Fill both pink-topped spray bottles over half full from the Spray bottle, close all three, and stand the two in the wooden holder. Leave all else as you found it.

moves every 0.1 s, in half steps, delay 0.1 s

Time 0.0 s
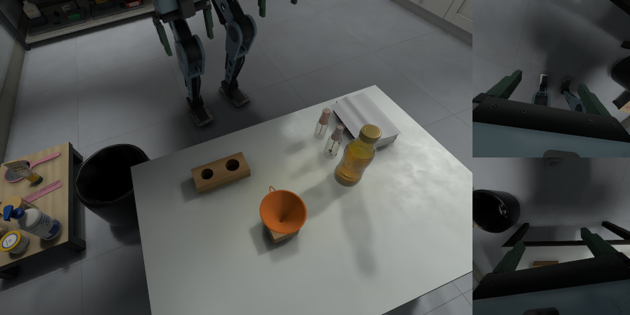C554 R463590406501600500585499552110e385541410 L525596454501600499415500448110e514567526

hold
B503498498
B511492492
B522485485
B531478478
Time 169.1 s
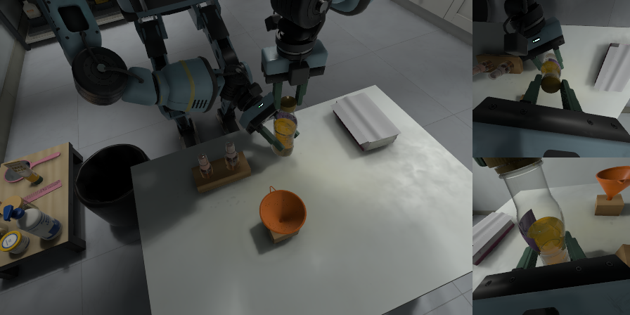C554 R523628350565537434429500430049e423576358 L519599354499600500600501505037e578535403

L504506501501544498500
L504506501501546498500e500490497
L504506501500546497500
L502506501500542497500
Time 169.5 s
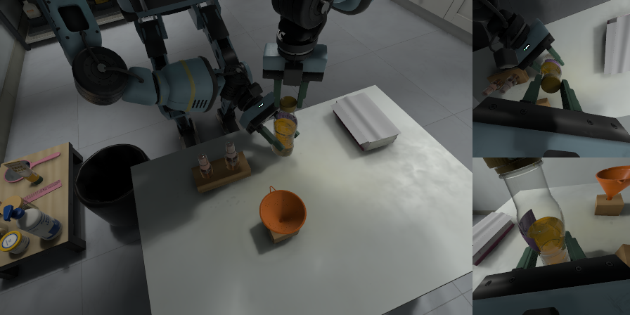C554 R523628350565537433428500430049e423576359 L519599354499600499596500473037e578534403

L502506501501530498500
L503506500501520498500
L503504502501514498500
R500500500 L503506502501512498500
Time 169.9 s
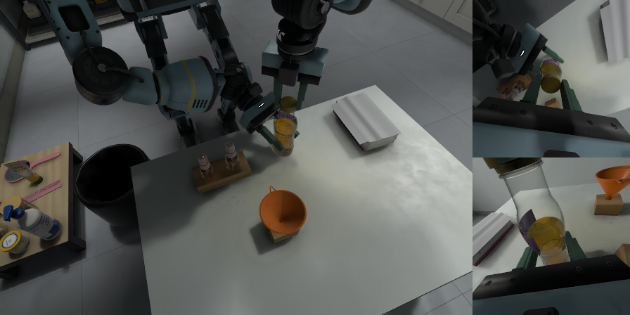C554 R523628350564537433428500431049e423576359 L519599354499600500591500458037e578533403

L502506501500512497500
L502504501501510498500
L502504501501508498500
hold
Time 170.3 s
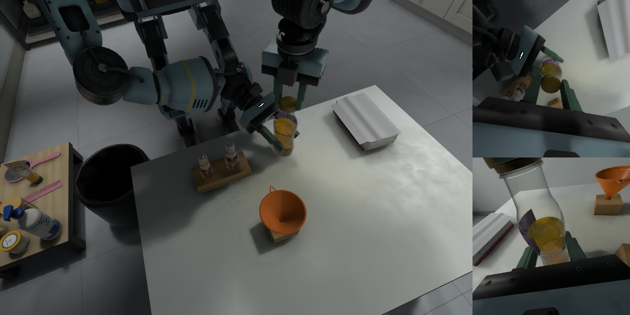C554 R523628350564537433428500431049e423576359 L519599354499600500589500454037e578533403

hold
hold
hold
hold
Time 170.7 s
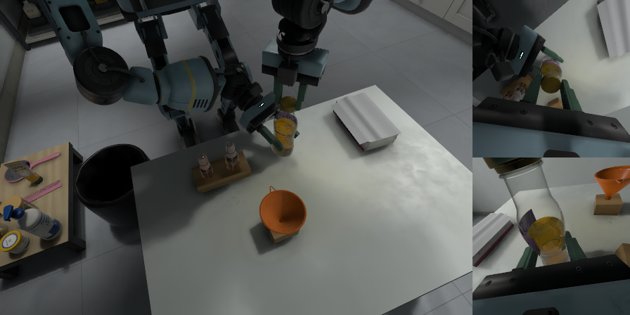C554 R523628350564537433427500431049e423576359 L519599354499600500589500453037e578533403

hold
hold
hold
hold
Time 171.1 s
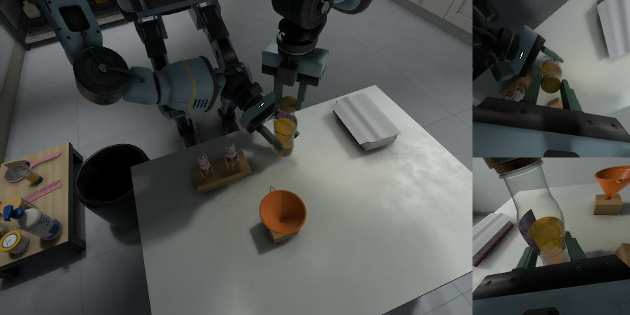C554 R523628350564537433427500431049e423576359 L519599354499600500589500453037e578533403

hold
hold
hold
hold
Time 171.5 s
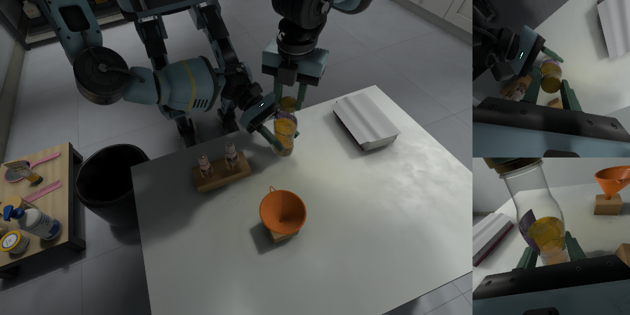C554 R523628350564537433427500431049e423576359 L519599354499600500589500453037e578533403

hold
hold
hold
hold
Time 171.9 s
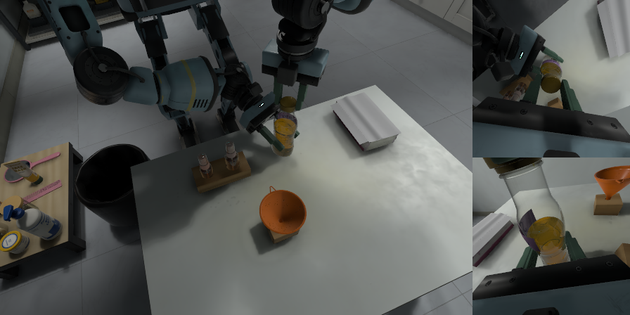C554 R523628350564537433427500431049e423576359 L519599354499600500589500453037e578533403

hold
hold
hold
hold
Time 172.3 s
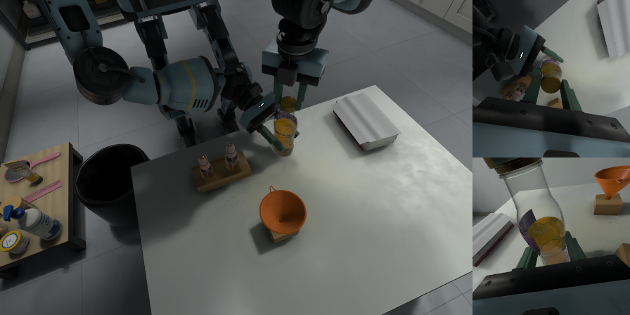C554 R523628350564537433427500431049e423576359 L519599354499600500589500453037e578533403

hold
hold
hold
hold
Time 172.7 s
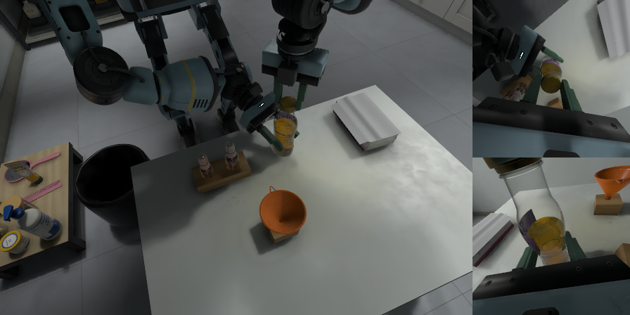C554 R523628350564537433427500431049e423576359 L519599354499600500588500453037e578533403

hold
hold
hold
hold
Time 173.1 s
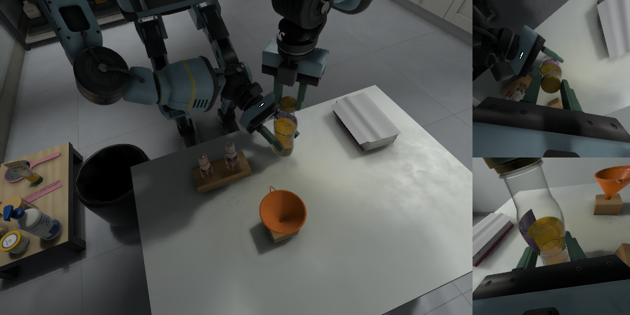C554 R523628350564537433427500431049e423576359 L519599354499600500588500453037e578533403

hold
hold
hold
hold
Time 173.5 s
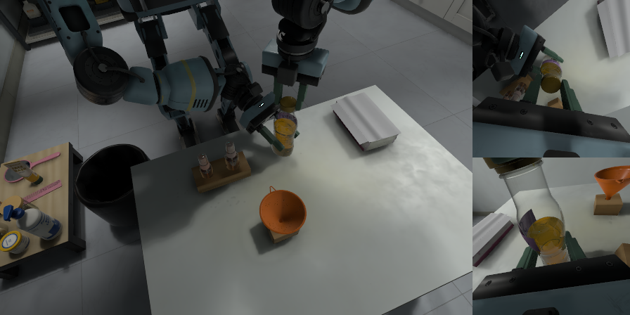C554 R523628350564537433427500431049e423576359 L519599354499600500588500453037e578533403

hold
hold
hold
hold
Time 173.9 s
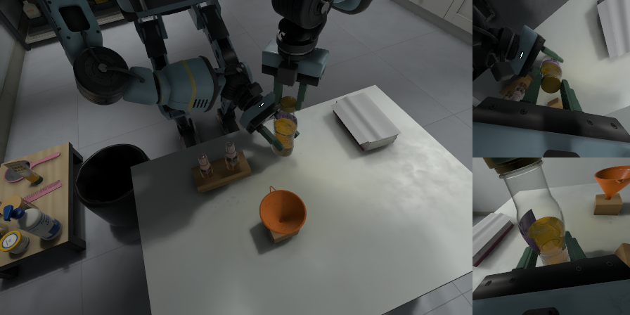C554 R523628350564537433427500431049e423576359 L519599354499600500588500453037e578533403

hold
hold
hold
hold
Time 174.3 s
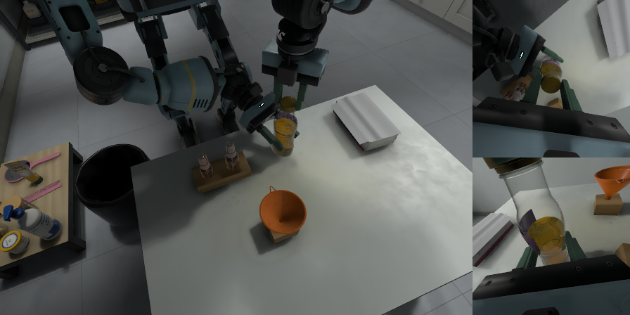C554 R523628350564537433427500431049e423576359 L519599354499600500588500453037e578533403

hold
hold
hold
hold
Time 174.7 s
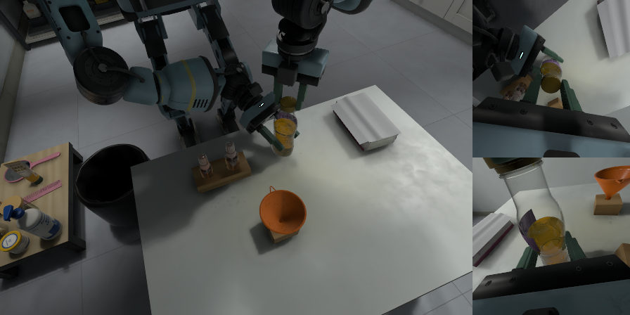C554 R523628350564537433427500431049e423576359 L519599354499600500588500453037e578533403

hold
hold
hold
hold
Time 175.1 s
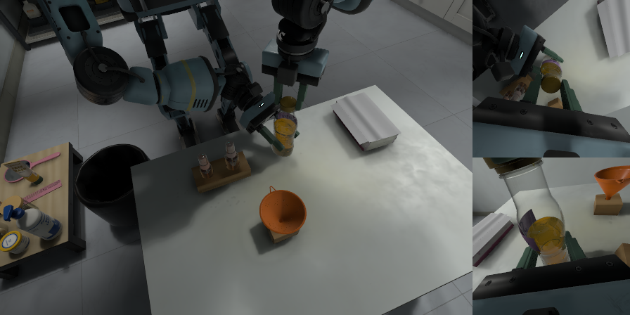C554 R523628350564537433427500431049e423576359 L519599354499600500588500453037e578533403

hold
hold
R500500500500496500536
hold
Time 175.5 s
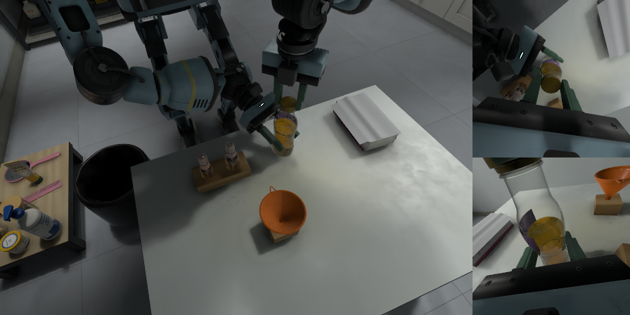C554 R523628350564537433428500431053e423576359 L519599354500600500588500453037e578533403

hold
hold
hold
hold
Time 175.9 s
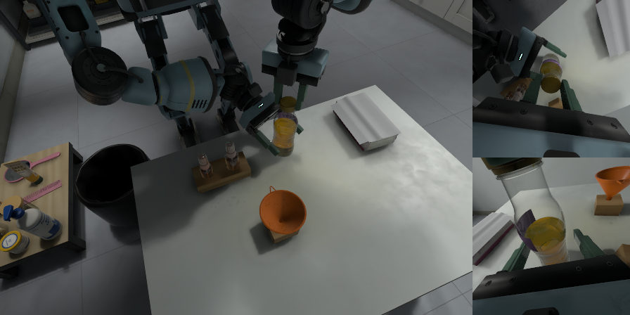C554 R523628350565537434429500430085e423576359 L519599354500600500588500452037e578533403

R498498503
R486492515
R473484529 L503500500
R456472547 L503482500501496498500
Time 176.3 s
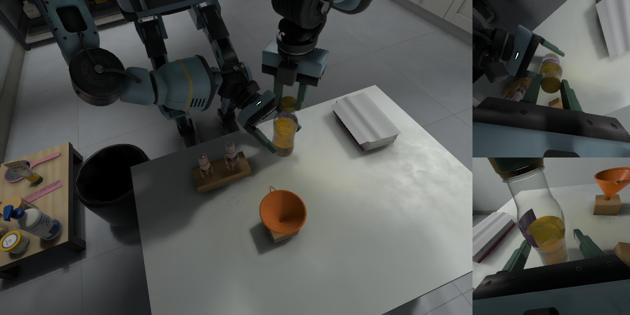C554 R521627353565537434429500430085e422576358 L519599354500600500588500452037e578533403

R446458557e470500487 L513464492501488498500
R446446557e472496487 L536452472498474499500
R452444549e477496490 L564454456498462499500
R464454538 L578468447500458500500
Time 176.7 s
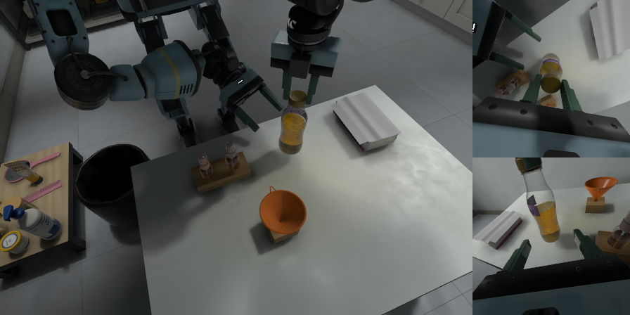C554 R509616365565538434429500430085e414576355 L527591349501600500595499468037e580529404

R476470525 L584484443500456500500
R490486510 L588498441498456499500e503494502
L585508441498458499500e496498495
L580520445498460499500e492506491
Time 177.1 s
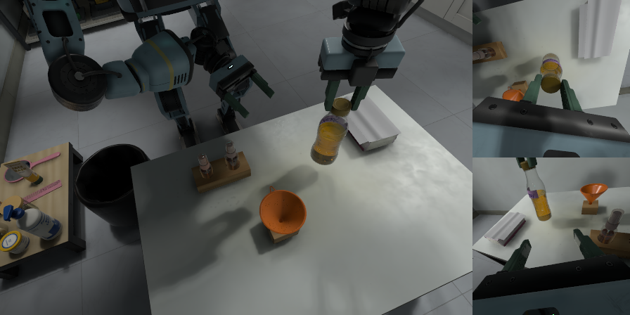C554 R505612369565537434429500430085e413576355 L546590336500600500600500500037e581528405

L564530456498464499500e488514489
L538534473498474499500e490518493
L516530489498486499500e494514495
L505524496500494500500e495510496
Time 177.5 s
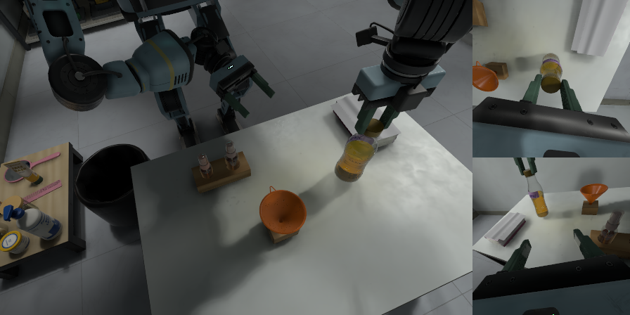C554 R506612368565537434429500430085e413576355 L556597330501600500598499521037e579531403

L498518499
L497510500
hold
hold
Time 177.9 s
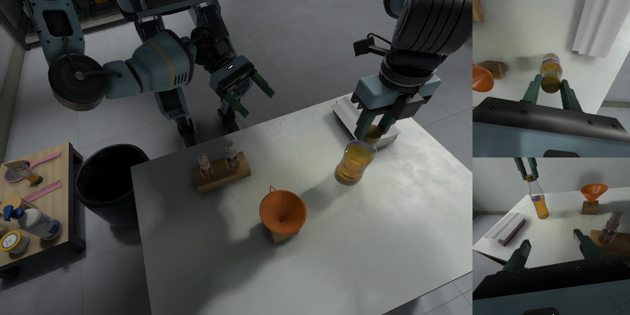C554 R506612369565537434429500430085e413576355 L556599330500600500598500522037e578532403

hold
L500502500500500500533
hold
hold
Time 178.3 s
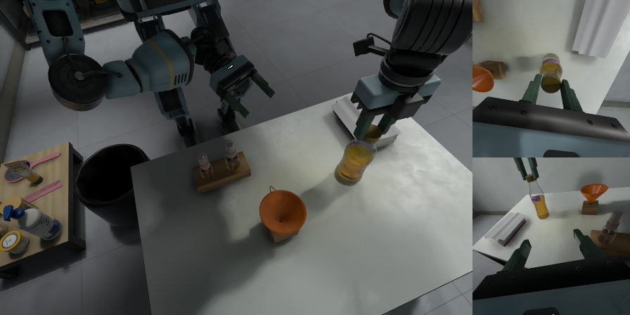C554 R506612369565537434429500430085e413576355 L556599330500600500598500522053e578532403

hold
hold
hold
L500498500
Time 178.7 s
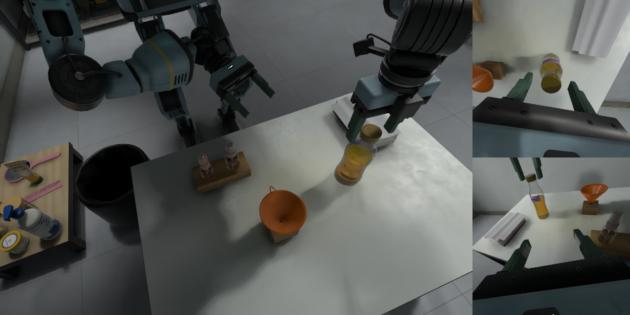C554 R506612368565537434429500430085e413576355 L556600330500600500598500522070e578532402

L500486500
L500470503
L494458518
L488454536
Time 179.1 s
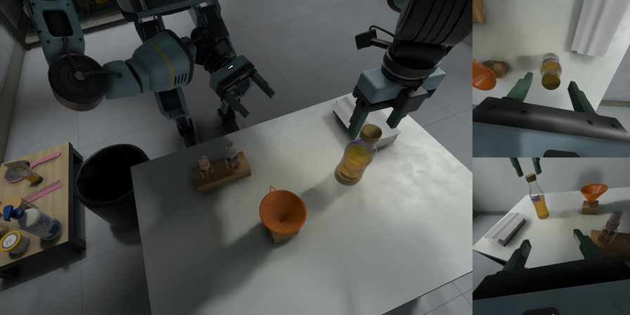C554 R506612368565537434429500430085e413576355 L555594331500600500598500521070e580530404

L482460559
L475470576e538482549
L473474582e536482552
L473474578e529486547
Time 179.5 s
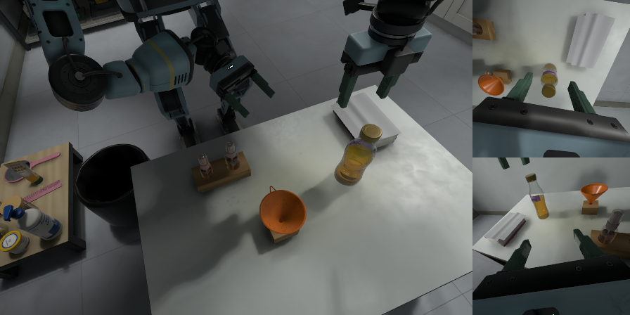C554 R506612368565537434429500430085e413576355 L550586346501600500598500521070e587526414

L480476560e522488537
L487482540
R500500500 L494488521
hold
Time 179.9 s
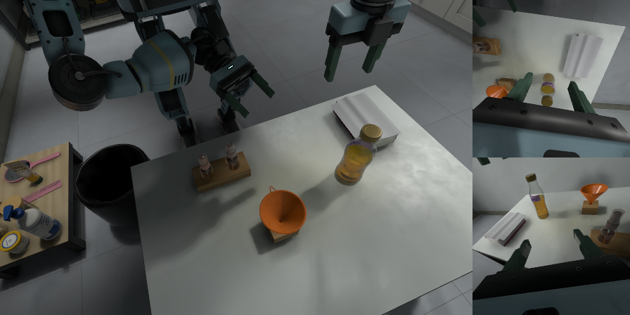C554 R506612369565537434429500430085e413576355 L547582356500600500598500522070e590524420

hold
hold
hold
hold
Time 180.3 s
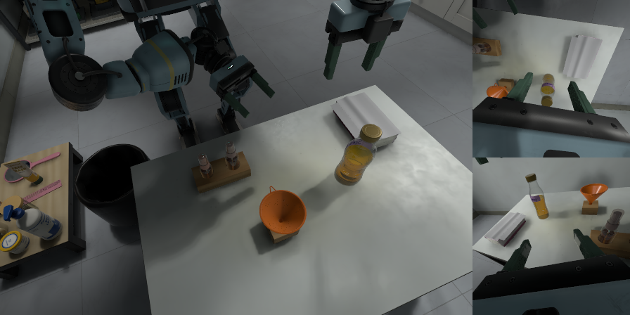C554 R506612369565537434429500430085e413576355 L547582356500600500598500522070e590524420

hold
hold
hold
hold
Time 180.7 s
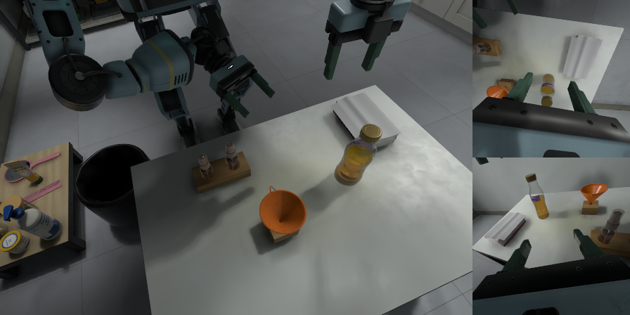C554 R506612369565537434429500430085e413576355 L547582356500600500598500522070e590524420

hold
hold
hold
hold
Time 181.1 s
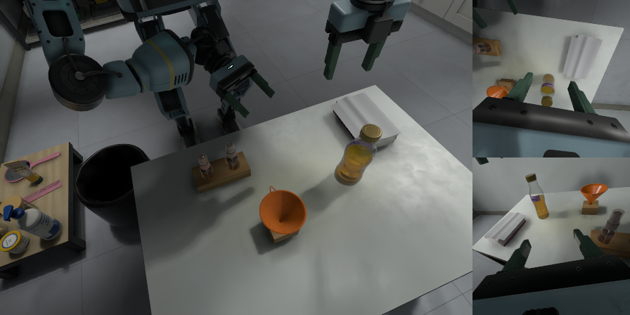C554 R506612369565537434429500430085e413576355 L547582356500600500598500522070e590524420

hold
hold
hold
hold
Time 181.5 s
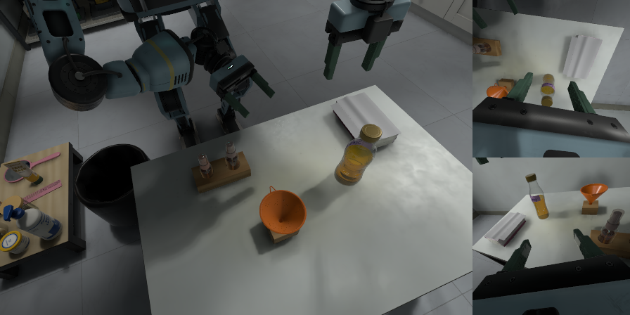C554 R506612369565537434429500430085e413576355 L547582356500600500598500522070e590524420

hold
hold
hold
hold
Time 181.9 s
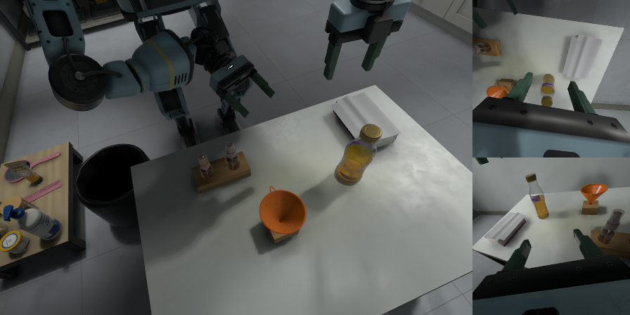C554 R506612369565537434429500430085e413576355 L547582356500600500598500522070e590524420

hold
hold
hold
hold
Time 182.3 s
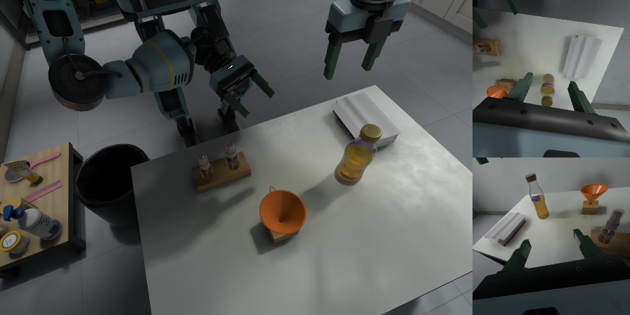C554 R506612369565537434429500430085e413576355 L547582356500600500598500522070e590524420

hold
hold
hold
hold
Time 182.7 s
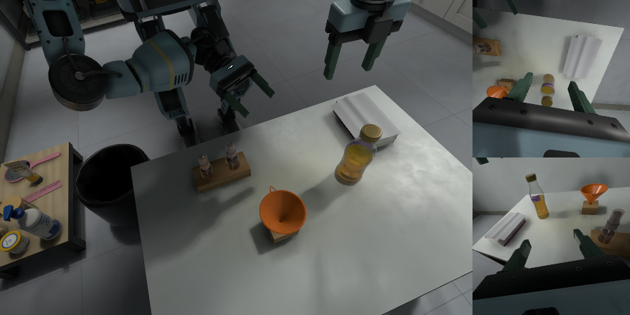C554 R506612369565537434429500430085e413576355 L547582356500600500598500522070e590524420

hold
hold
hold
hold
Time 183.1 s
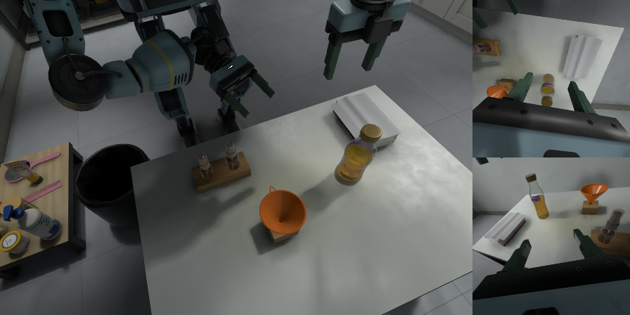C554 R506612369565537434429500430085e413576355 L547582356500600500598500522070e590524420

hold
hold
hold
hold
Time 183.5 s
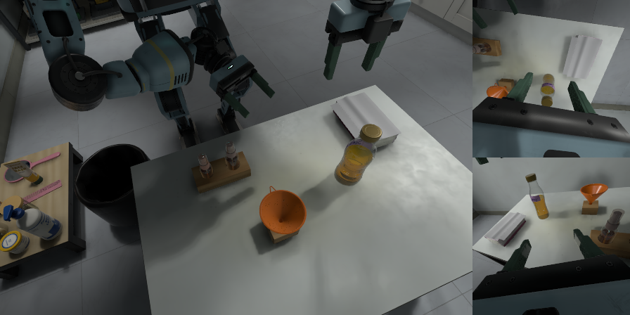C554 R506612369565537434429500430085e413576355 L547582356500600500598500522070e590524420

hold
hold
hold
hold
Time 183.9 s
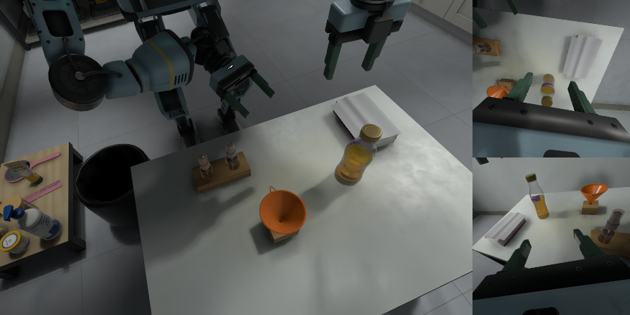C554 R506612369565537434429500430085e413576355 L547582356500600500598500522070e590524420

hold
hold
hold
hold
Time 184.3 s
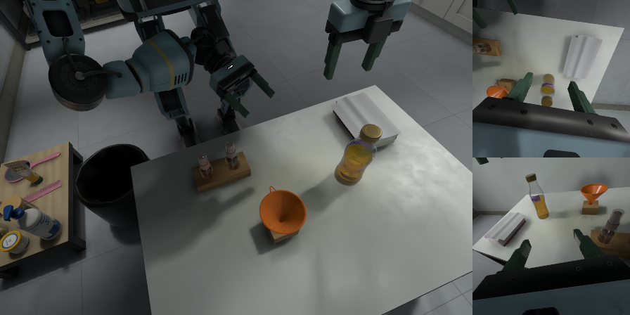C554 R506612369565537434429500430085e413576355 L547582356500600500598500522070e590524420

hold
hold
hold
hold
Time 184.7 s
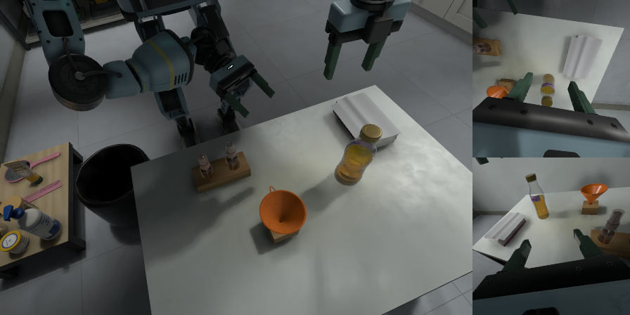C554 R506612369565537434429500430085e413576355 L547582356500600500598500522070e590524420

hold
hold
hold
hold
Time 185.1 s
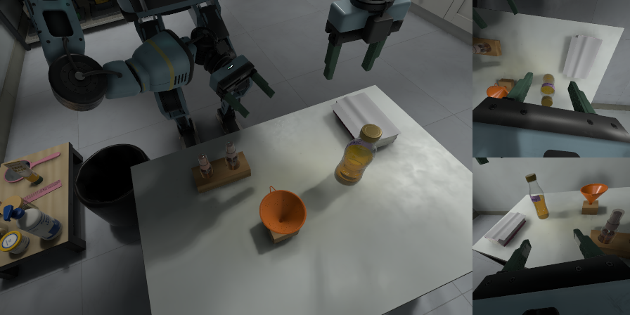C554 R506612369565537434429500430085e413576355 L547582356500600500598500522070e590524420

hold
hold
hold
hold
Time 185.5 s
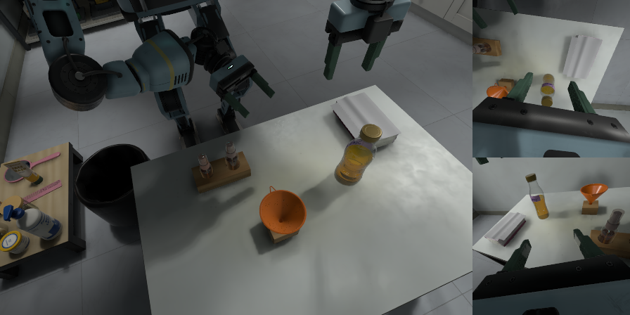C554 R506612369565537434429500430085e413576355 L547582356500600500598500522070e590524420

hold
hold
hold
hold
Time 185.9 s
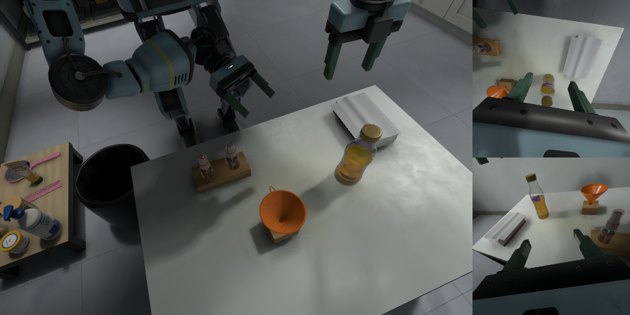C554 R506612369565537434429500430085e413576355 L547582356500600500598500522070e590524420

hold
hold
hold
hold
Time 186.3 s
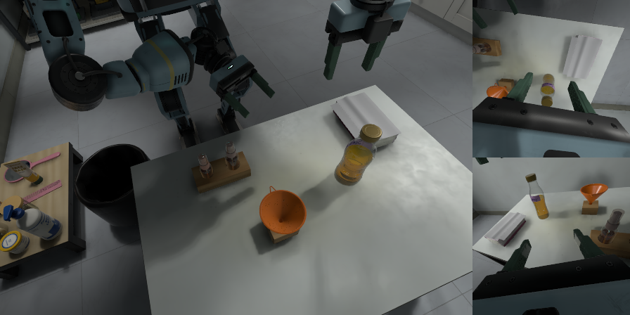C554 R506612369565537434429500430085e413576355 L547582356500600500598500522070e590524420

hold
hold
hold
hold
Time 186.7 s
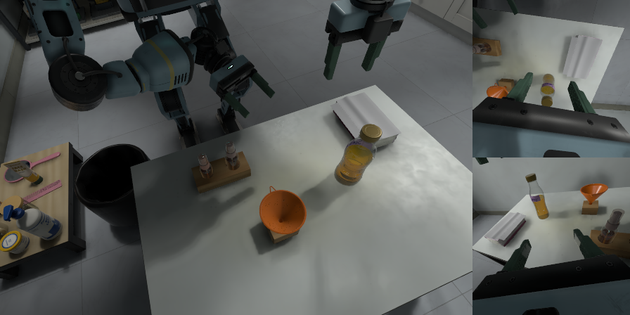C554 R506612369565537434429500430085e413576355 L547582356500600500598500522070e590524420

done
